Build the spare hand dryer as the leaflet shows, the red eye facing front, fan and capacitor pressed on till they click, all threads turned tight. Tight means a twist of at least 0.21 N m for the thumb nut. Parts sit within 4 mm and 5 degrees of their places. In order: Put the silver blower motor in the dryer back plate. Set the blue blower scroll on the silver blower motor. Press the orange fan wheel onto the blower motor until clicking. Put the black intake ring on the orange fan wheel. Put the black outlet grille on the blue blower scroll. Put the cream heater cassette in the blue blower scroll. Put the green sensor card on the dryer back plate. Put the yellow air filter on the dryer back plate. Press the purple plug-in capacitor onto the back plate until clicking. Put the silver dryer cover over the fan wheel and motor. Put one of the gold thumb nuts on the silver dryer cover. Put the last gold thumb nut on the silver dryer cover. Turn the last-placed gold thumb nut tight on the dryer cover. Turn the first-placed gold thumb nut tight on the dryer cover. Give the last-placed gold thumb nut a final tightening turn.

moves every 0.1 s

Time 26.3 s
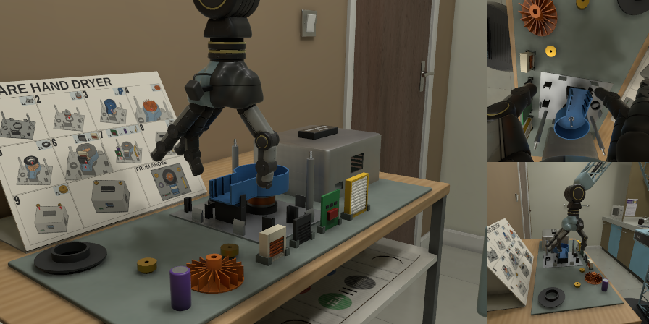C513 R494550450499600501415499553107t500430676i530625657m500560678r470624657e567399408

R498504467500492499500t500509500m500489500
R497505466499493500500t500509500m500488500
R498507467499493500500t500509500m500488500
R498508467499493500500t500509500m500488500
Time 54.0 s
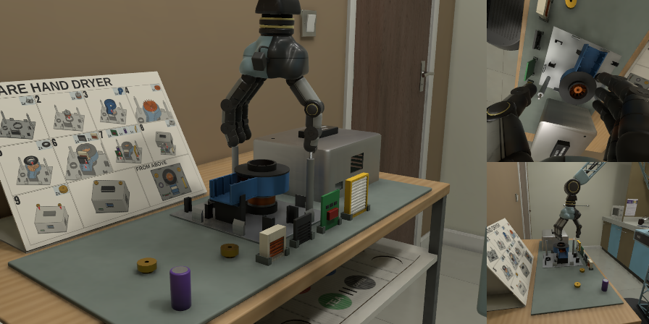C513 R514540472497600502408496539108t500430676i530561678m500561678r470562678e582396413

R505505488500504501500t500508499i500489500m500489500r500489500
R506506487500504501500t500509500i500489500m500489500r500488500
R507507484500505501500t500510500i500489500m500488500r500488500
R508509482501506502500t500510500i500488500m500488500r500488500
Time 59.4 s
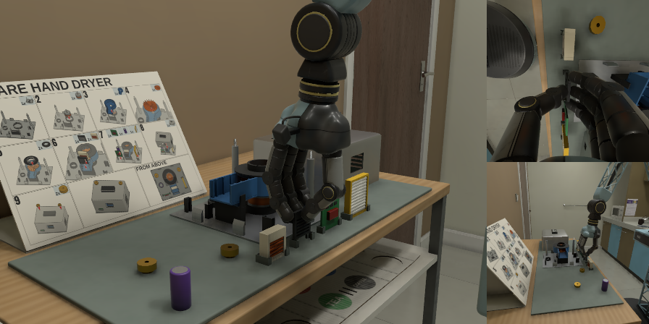C513 R525563444491599508426488566000t500489675i530509677m500512678r470507677e576394404

R489476506500514500500
R482475510500524500500
R477477512499530500500
R475478513499532500500e488500489
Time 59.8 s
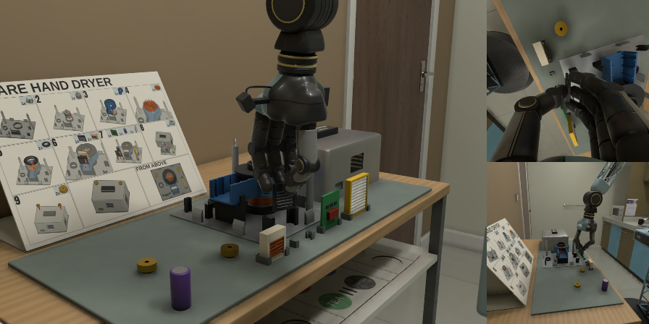C513 R518554448494599510449488585000t500489675i530509677m500512678r470506677e575392397

R475479513500533499500e486502491
R475480513500534499500e483503491
R474482514501533500500
R474484514501533500500
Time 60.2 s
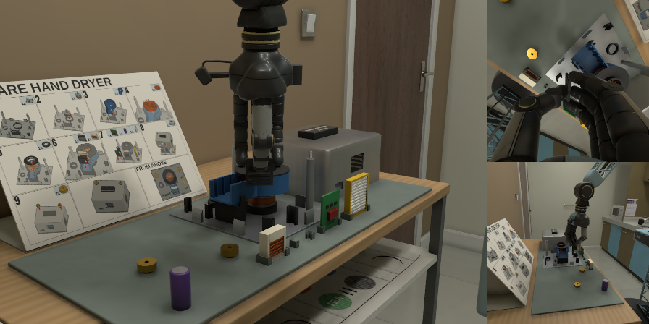C513 R508545454500599511496489599000t500489675i530509677m500512678r470506677e569393393

R475489514500533500500
R475494514500533500500
R476498513501532500500
R478500512501529500500
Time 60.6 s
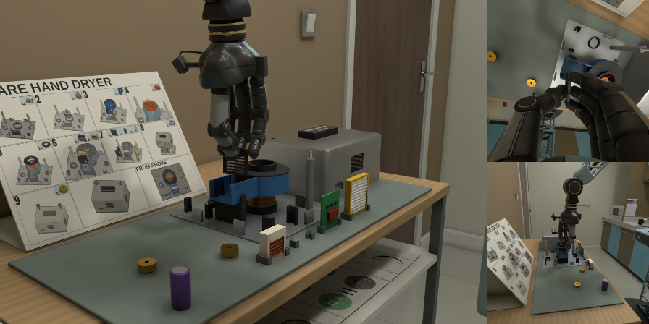C513 R496542461506599510548488587000t500489675i530509677m500512678r470506677e558397393

R483502509501522500500
R489503506501514500500
R495502503500507500500
R498501501500503500500m500489495r500496498
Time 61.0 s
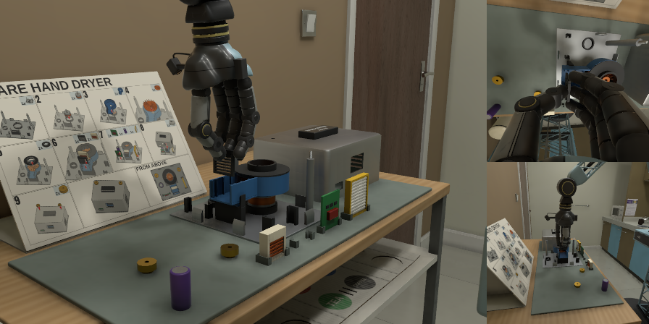C513 R492543463509599509563488577000t500489675i530509677m500512678r470506677e551401394

hold
hold
hold
R500500501
hold
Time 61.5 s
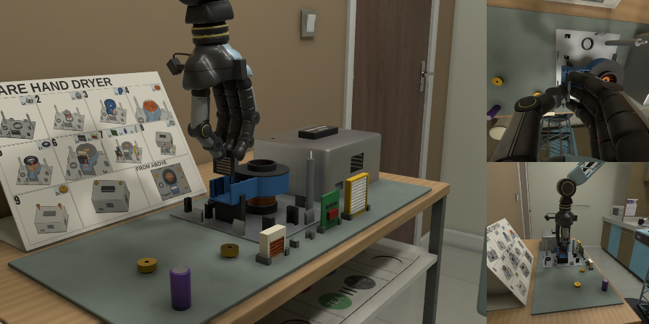C513 R492543463509599509564488576000t500489675i530509677m500512678r470507677e551401394

hold
hold
R501501499503501503500
R502503497506503506500
R503504496506503507500
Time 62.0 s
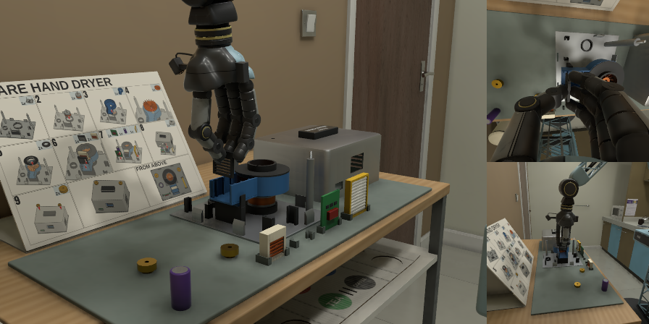C513 R492544463505599513566487574000t500489675i530509677m500512678r470507677e552400392

R502505498505502506500
R501505499
R501504499501500501500
R502503499
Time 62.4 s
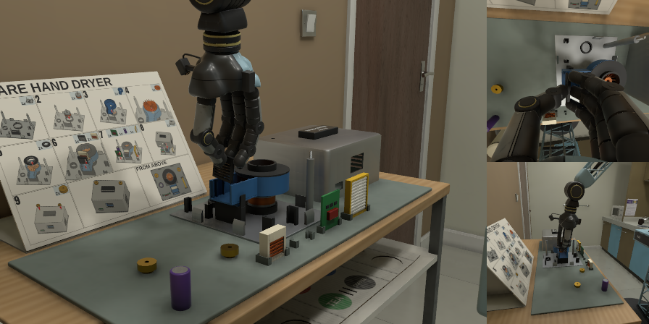C513 R493546462500598517568487572000t500489675i530509677m500512678r470507677e553399390

R502502499
R501502499
R500503500499500499500
R499503501498500498500
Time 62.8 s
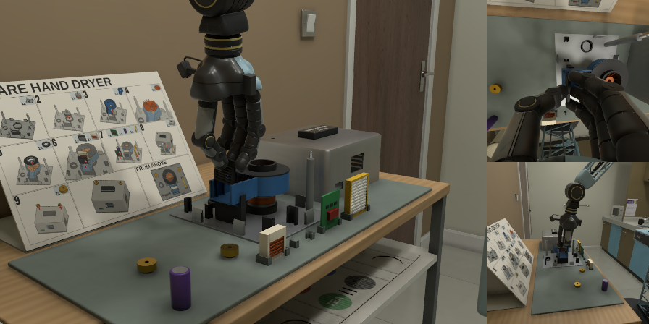C513 R493547462500598517568487572000t500489675i530509677m500512678r470507677e553399390

R499503501498500498500
R500502500
R500501500
hold
hold
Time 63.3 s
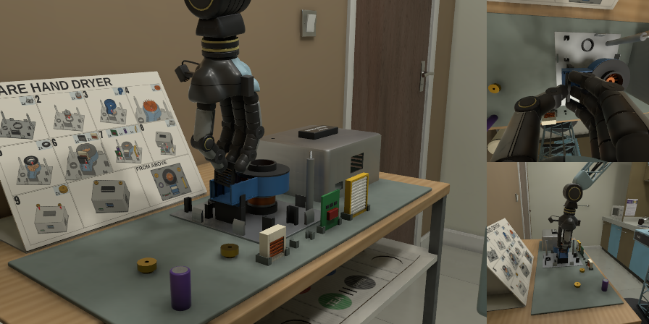C513 R493548462502599515568487573000t500489675i530509677m500512678r470507677e552400392

R499501501498500498500
R498503502497500496500
R496506503496500495500
R496508502495500494500
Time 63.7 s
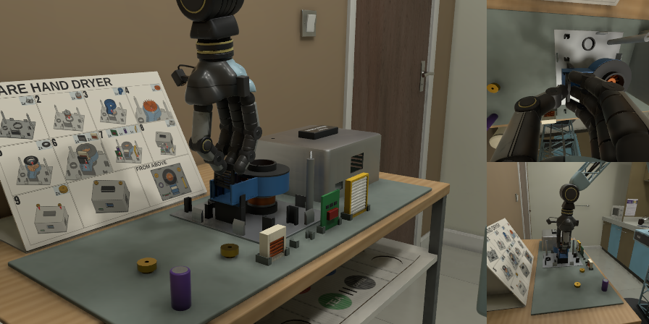C513 R492549463507599511567487573000t500489675i530509677m500512678r470507677e549403394

R498509502
R499510502
R501508501
R501506500m500488495r500496499
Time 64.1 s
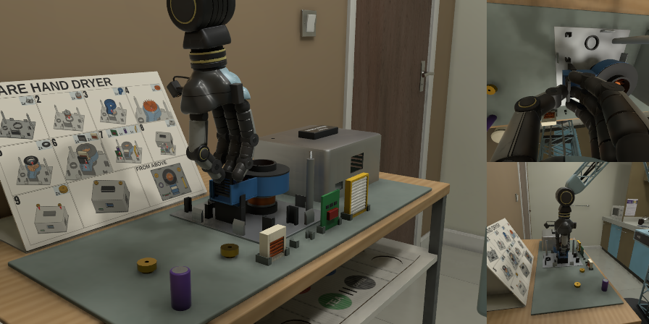C513 R492553463510599509566487574000t500489675i530509677m500512678r470507677e545406397

R500503500
hold
R500501500
hold
Rt500510496i500496498m500491496r500497499
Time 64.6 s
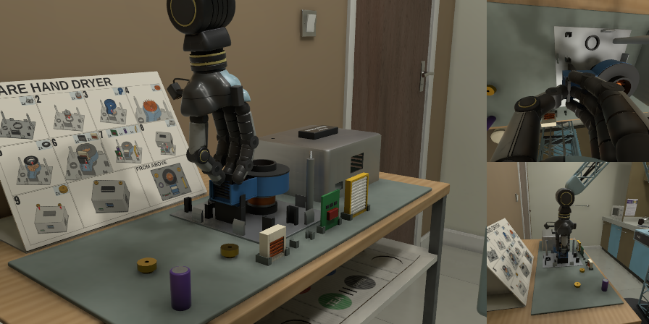C513 R491553463510599509566487574000t500489676i530509677m500512678r470507678e545406397

Rt500503499i500499500m500497499r500499500
Rt500499500i500501500m500501500r500501500
hold
Rt500499500i500501500m500501500r500501500
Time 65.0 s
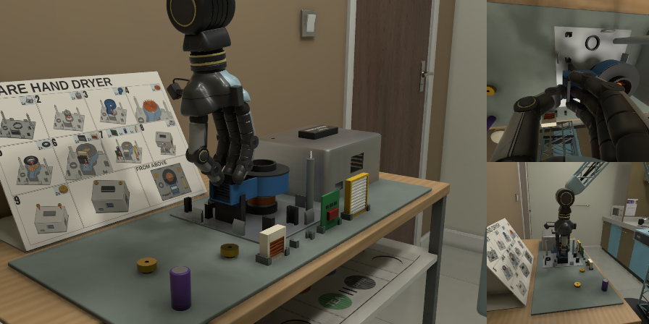C513 R491554463510599509566487574003t500487676i530510677m500513678r470507677e545406397

Ri500501500m500501500r500502500
Rt500497499i500504500m500503500r500504500
Rt500493499i500509500m500506499r500511500
Ri500510501m500504500r500512501
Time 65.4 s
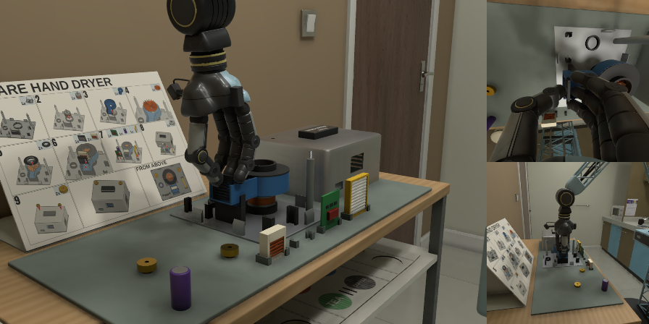C513 R491554463510599509567487574011t500483675i530515677m500517678r470514677e545406397

Rt500495500m500502500
Rt500498501i500503501r500502501
Ri500502501
Ri500501501
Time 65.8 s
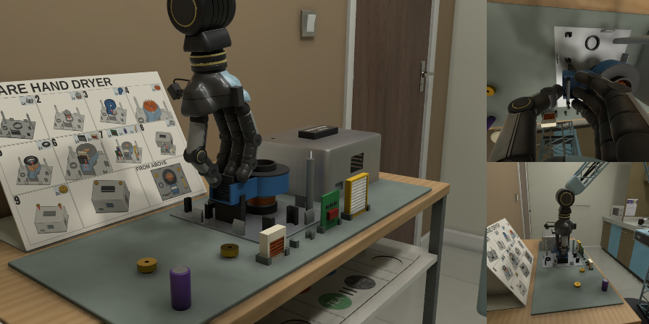C513 R492554463510599509567487574015t500480676i530520678m500518678r470519678e545406397

Rr500498500
hold
hold
R500496500
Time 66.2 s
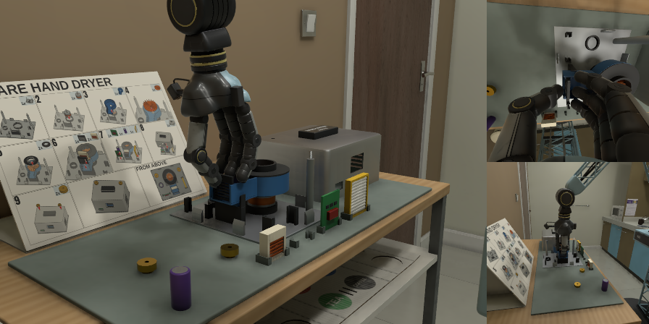C513 R492554463510599509567487574015t500480676i530520678m500518678r470517678e545406397

R501491499500499500500i500499500
R504485495500493500500i500498500
R507484490500486500500
R511488484499478500500i500498500
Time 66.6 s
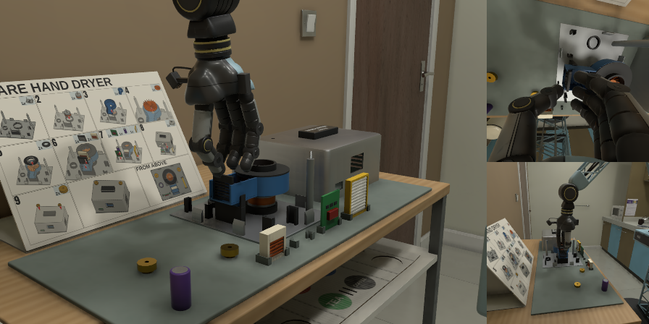C513 R493548460508599510555487582015t500480676i530519678m500518678r470517678e549402394

R513495479499473500500
R514499478500471500500
R514501478500470500500
R515504477499469500500r500501500
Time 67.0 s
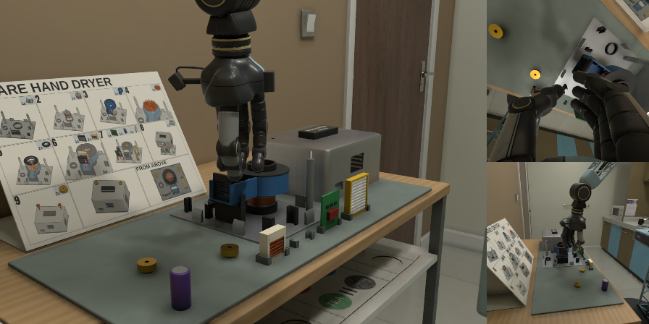C513 R499547451503599512514487598015t500480676i530518678m500518678r470517678e559396391

R516507476498468500500
R516509475498467500500
R516511475499466500500
R516512476499466501500
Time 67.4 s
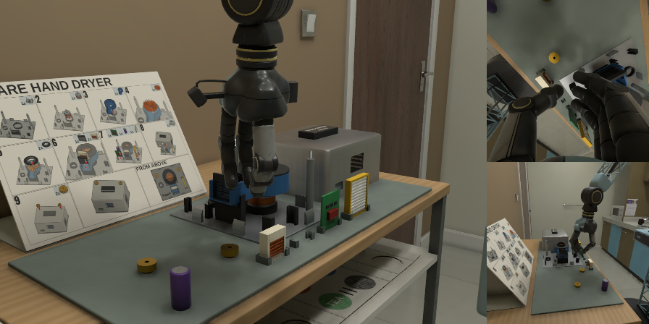C513 R506552440497599511465489593015t500480676i530517678m500518678r470518678e567393391

R516512476499467501500
R515511478499470501500
R513509480500474501500
R509506486500482500500
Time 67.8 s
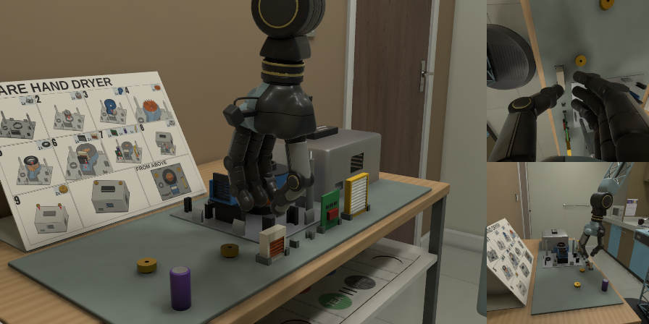C513 R511556431492599508430488571015t500480676i530517678m500518678r470518678e573391393

R506504492500489500500
R502502497500495500500
R501501499499498500500
R500500499
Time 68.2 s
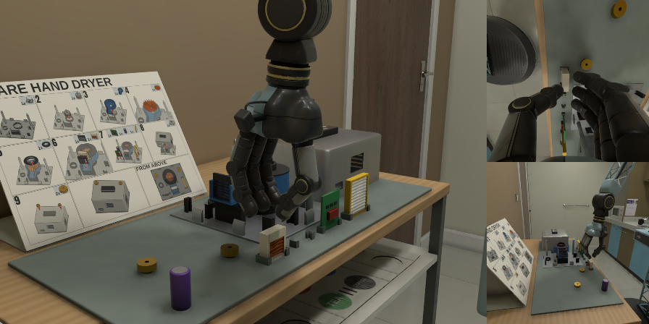C513 R512557429491599507425488565015t500480676i530517678m500518678r470518678e574391393

hold
hold
R501502500t500497500i500503500m500503500r500503500
R500506500500499500500t500494500i500507500m500506500r500506500
R500511499500498500500t500494500m500506500r500506500e493505508
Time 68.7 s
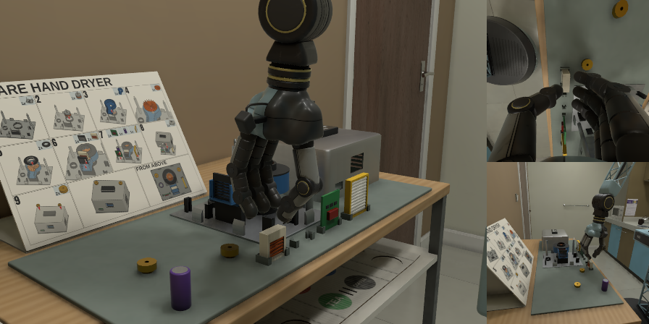C513 R512558429491599507425488565020t500478676i530520678m500521678r470520678e574391394

R500515498501498500500e490506509
R500516498
R500514499
R500510500
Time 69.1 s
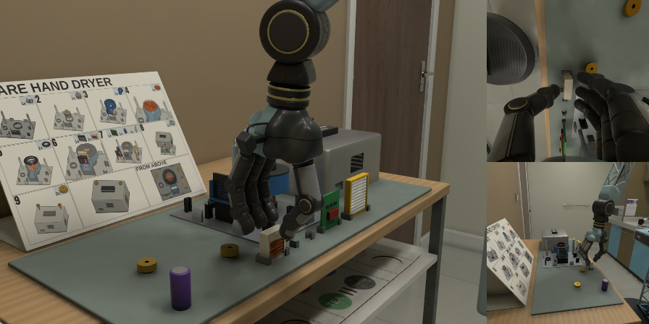C513 R512564429491599508424488564027t500474676i530524678m500524678r470524678e569394398

R500507500
hold
hold
hold
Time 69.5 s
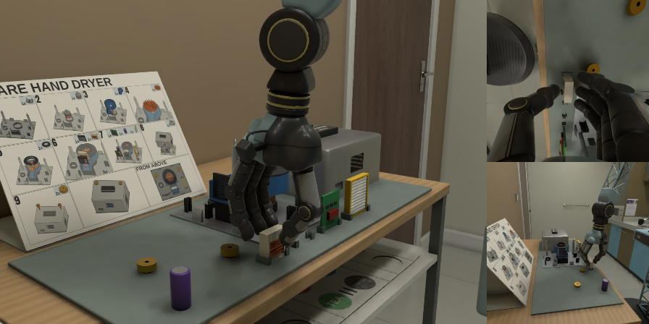C513 R512566429491599508424488564028t500474676i530524678m500524678r470524678e567395398

hold
hold
Rt500504500i500496500m500496500r500496500
Rt500506500i500494500m500495500r500494500
Rm500495500
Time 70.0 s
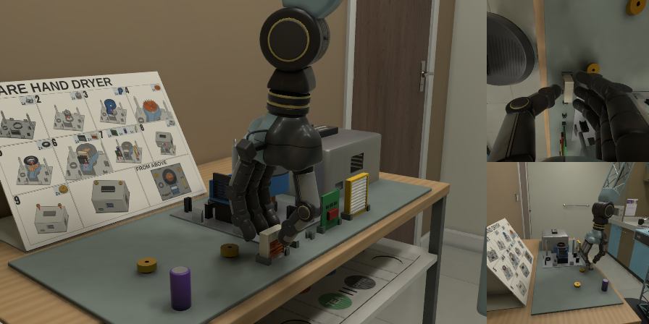C513 R512566429491599508424488564020t500477676i530520678m500521678r470520678e567395398

Rt500506500i500494500m500495500r500494500
Rt500506500i500494500m500495500r500494500
Rt500506500i500494500m500495500r500494500
Rt500501500i500494500m500499500r500498500
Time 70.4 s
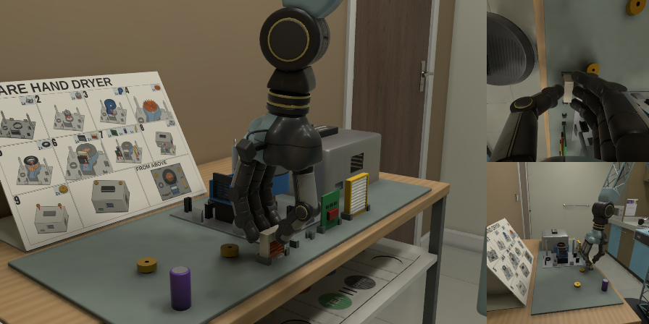C513 R512566429491599508424488564013t500482677i530514679m500518679r470516679e567395398

Rt500500499i500494499m500500499r500500499
Ri500494499
Rt500506498i500499499m500496499r500496499
Rt500511497m500494499r500494499
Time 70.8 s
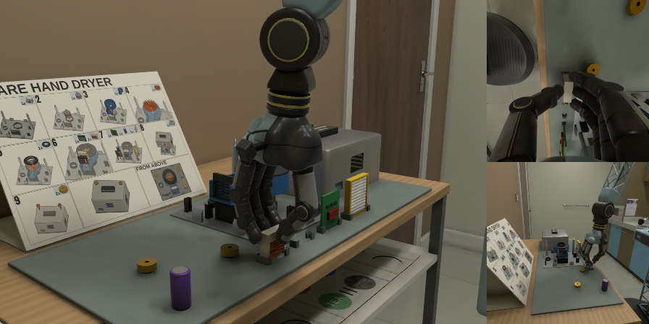C513 R512566429491599508424488564013t500482676i530510678m500518678r470515678e567395398

Rt500512496i500500499m500493498r500493498
R500497500t500510496i500498499
R500493500t500510496i500497499m500492497r500493497
R499486503499503500500t500511496i500497499r500492497
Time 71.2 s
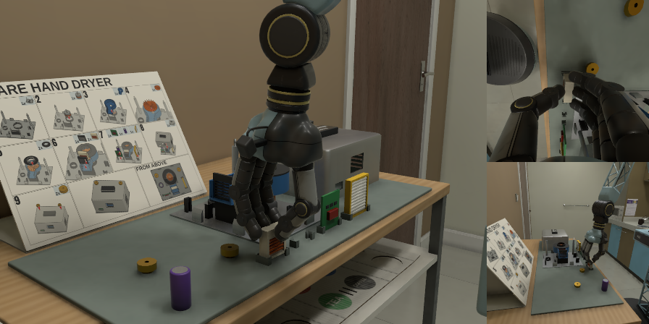C513 R512565429491599508424488563011t500483676i530510677m500518679r470515679e568394398

R497479508499509500500t500512495i500497499m500491497
R494473516499517499500
R491473523499526499500t500512495i500499500m500490497
R488473529500532499500
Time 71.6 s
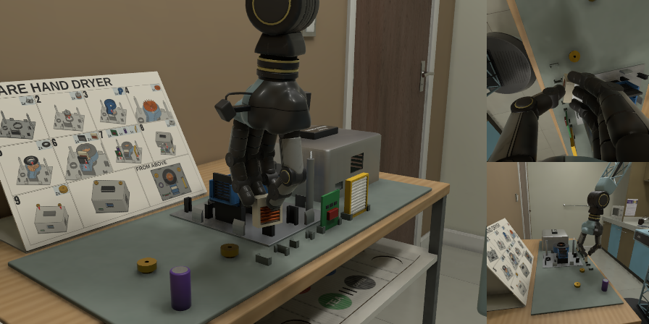C513 R509553437494599509446490584011t500484676i530508677m500518679r470514678e573392394

R487473531500534499500
R488473530500535500500
R488474531501535500500
R488478531502534500500
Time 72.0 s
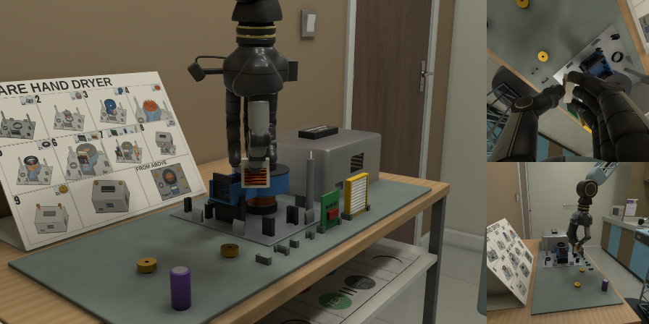C513 R505543448499599510489490599011t500484676i530508677m500518679r470514678e570392391

R488484531501533500500
R489490529501532500500
R489496527501530499500
R490501525501528499500
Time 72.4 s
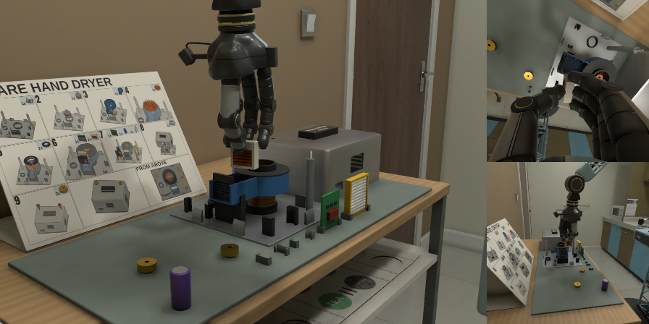C513 R500538462506599510540488591011t500484676i530508677m500518679r470514678e563395393

R490506524501526500500
R493508520501521500500
R496507512501513500500
R498505505501506500500i500501500m500489496
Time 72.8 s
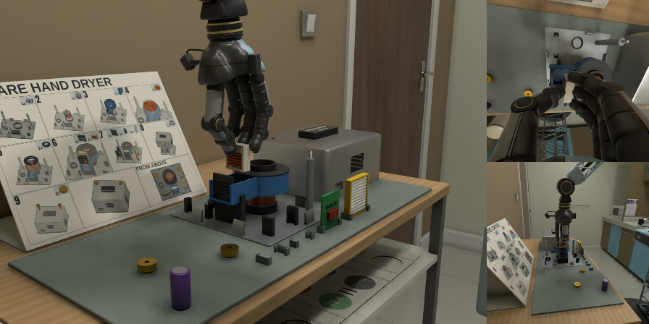C513 R497542469509599509563487577011t500484676i530508677m500518679r470514678e555400397

R500502502500502500500
R500501501500501501500
hold
hold
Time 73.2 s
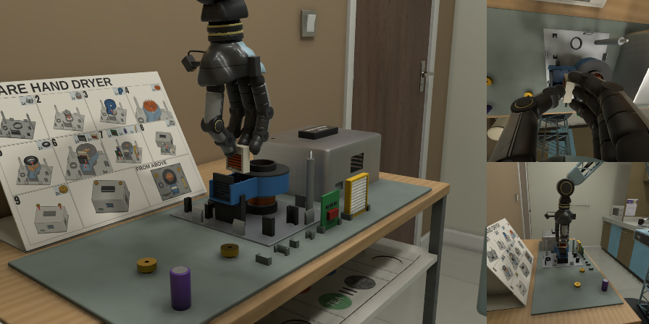C513 R497542470508599509564488576011t500484676i530508677m500518679r470514678e554401397

hold
hold
hold
R500501499503497502500
R501503497506495505500
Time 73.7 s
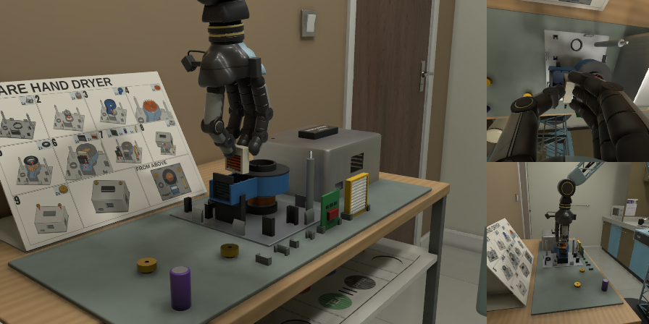C513 R497543469506599512562487577011t500484676i530508677m500518679r470514678e554400397

R502504496507494506500
R502504497507495506500
R501505499504497504500
R501505499
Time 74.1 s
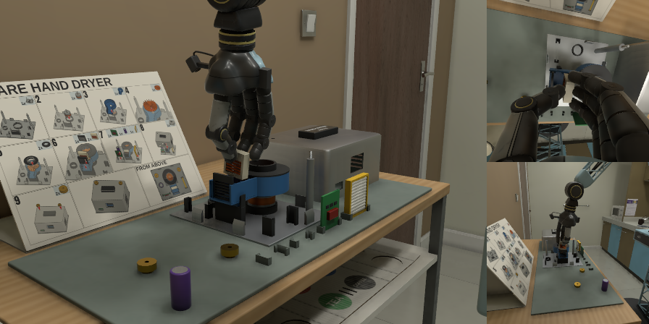C513 R498545469498598520559485580011t500484676i530508677m500518679r470514678e558398394

R501504499
hold
R501502499
R501503500500500499500
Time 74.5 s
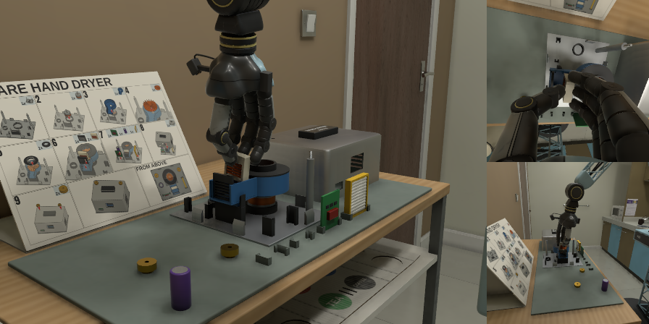C513 R498546468498598520559485580011t500484676i530508677m500518679r470514678e557398394

R500504500499500498500
R499503500498500498500
hold
hold
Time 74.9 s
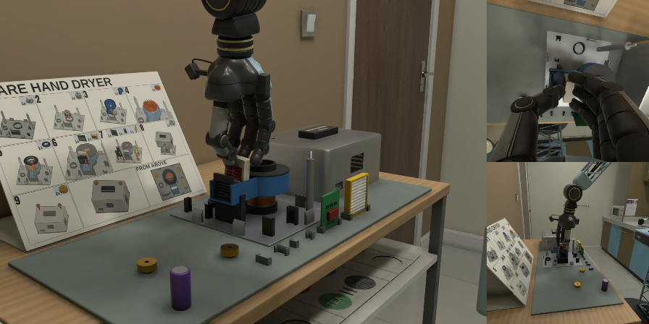C513 R498547468500598518558485580011t500484676i530508677m500518679r470514678e556399395

hold
R499502501498500498500
R498504502497500496500i500501501
R497506503495500494500
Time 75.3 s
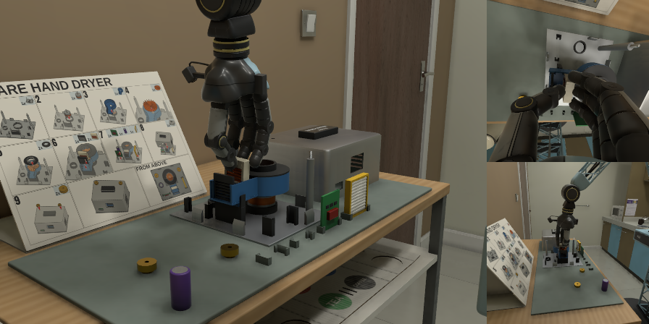C513 R497548469504599515558486580011t500484676i530509677m500518679r470514678e554400396

R496507503495500494500
R498509503
R500510502499500499500
R500508501
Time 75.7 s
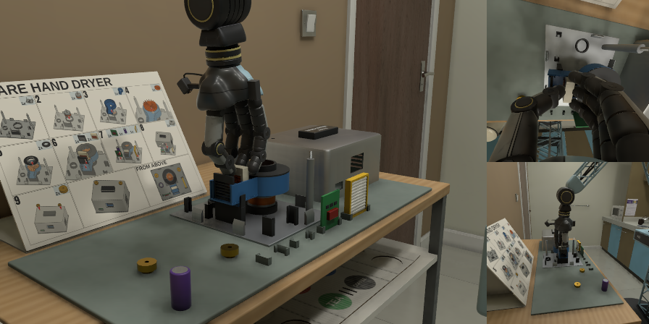C513 R497552470508599511557486581011t500484676i530509678m500518679r470514678e550404400

R500506500
R500503500
hold
hold
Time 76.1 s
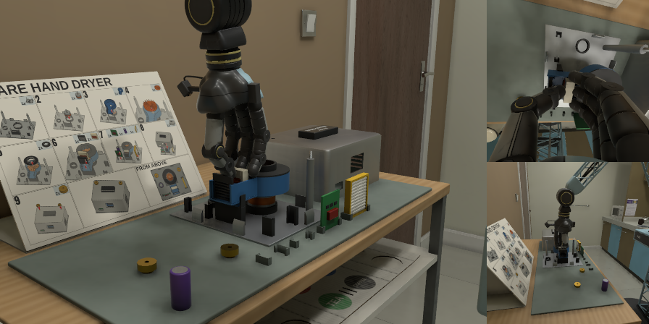C513 R497553470508599511557487581011t500484676i530509678m500518679r470514678e549405401

Rt500501500i500504500m500499499r500502500
Rt500501500m500503499r500503499
Rt500501500m500503499r500503499
Rt500499500i500503499m500503499r500503499
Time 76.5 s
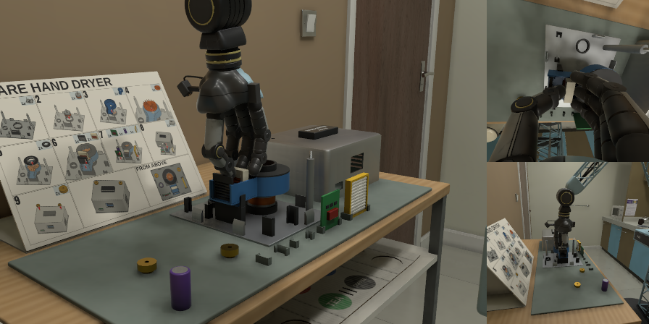C513 R497553470508599511557487581014t500485676i530513678m500521678r470518678e549405401

Rt500499500i500503499m500504500r500503499
Ri500503499r500505500
Ri500505500m500502501r500506501
Ri500505501m500500501r500504501
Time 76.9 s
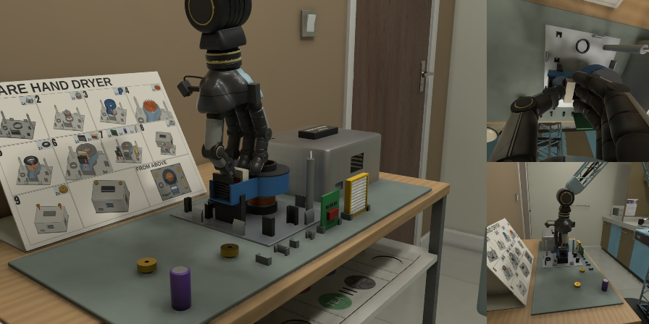C513 R497553470508599511557487581017t500484675i530517677m500525678r470523678e549405401

Ri500506501
Ri500505501
Rm500499500
Rm500498499
hold
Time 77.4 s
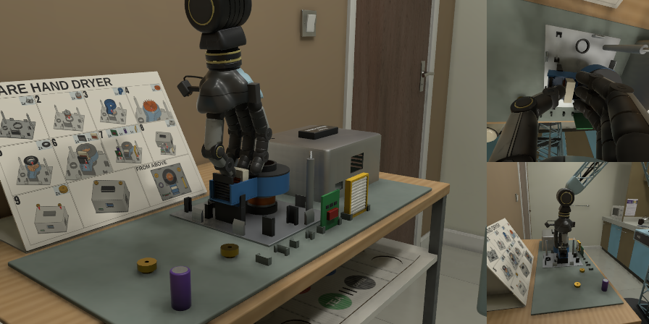C513 R497553470508599511557487581016t500484675i530522678m500523678r470524678e549405401

R500497500i500501500
R500492500m500500501
R502483499500498500500
R506478499500495500500t500501500m500501500
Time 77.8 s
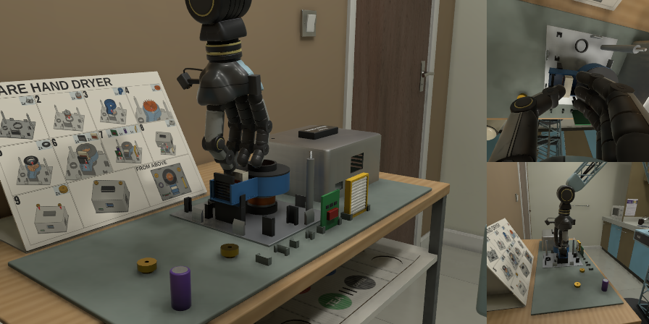C513 R497548469508599511555487582017t500483676i530523678m500523679r470524678e551403399

R515481497501486500500i500501500
R524489494501477500500
R531493493502471500500m500501500r500501500
R533493493502469501500
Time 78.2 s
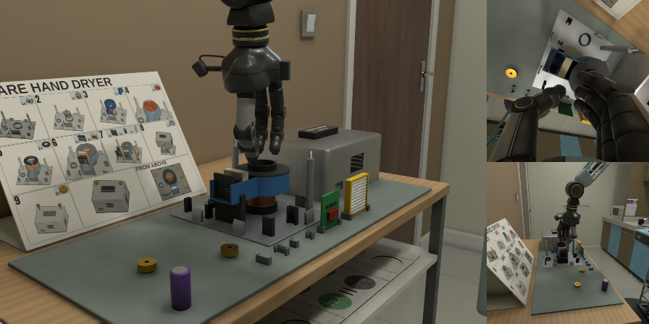C513 R507543467503599515524484596017t500484676i530524678m500524678r470524678e562396396

R533492493502468500500
R534492493503468500500
R533494492503468499500
R533495492504469499500
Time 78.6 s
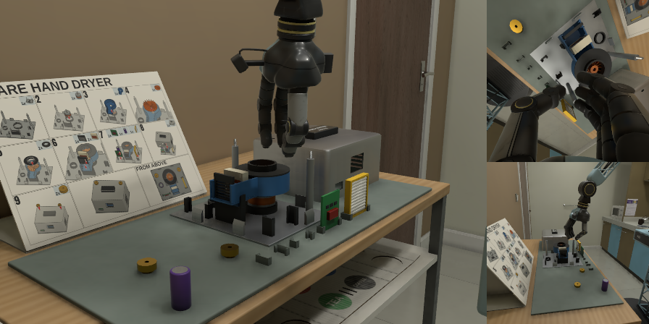C513 R521540464495598519477480595017t500484676i530524678m500524678r470525678e578389392

R530497494503472500500
R527499495502475500500
R524504496502477500500
R522510496501479501500
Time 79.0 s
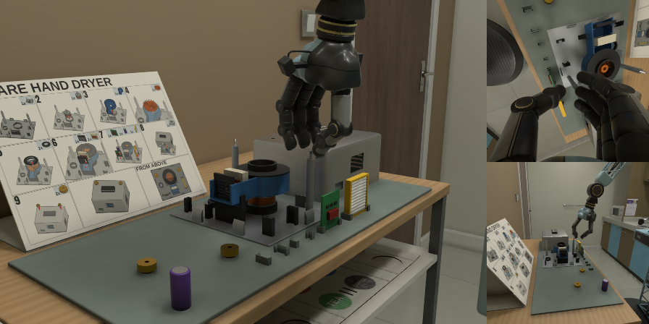C513 R531540462488597520447477582017t500484676i530524678m500524678r470525678e589386389

R520513496501481501500
R519515497501483501500
R513513497500487501500
R508509498500492501500
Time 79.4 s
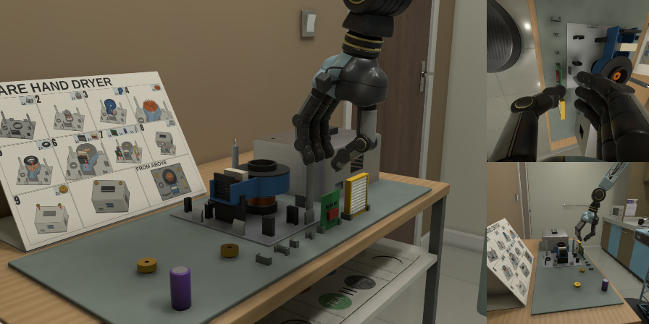C513 R538546460481597517429475566017t500484676i530524678m500524678r470525678e595386393

R503505500
R501503500500499500500
hold
hold
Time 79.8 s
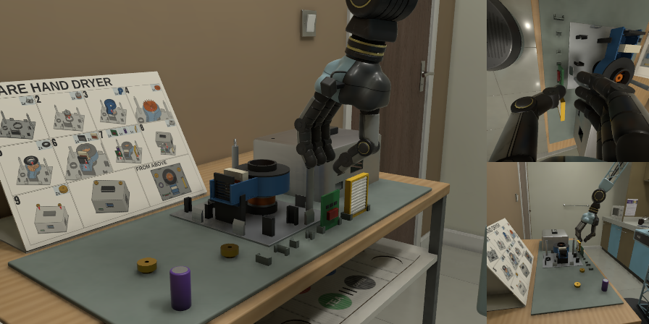C513 R539548460480597517427474563017t500484676i530524678m500524678r470525678e596387395

R500500499
hold
hold
R500504500t500494500i500496500m500495499r500495500
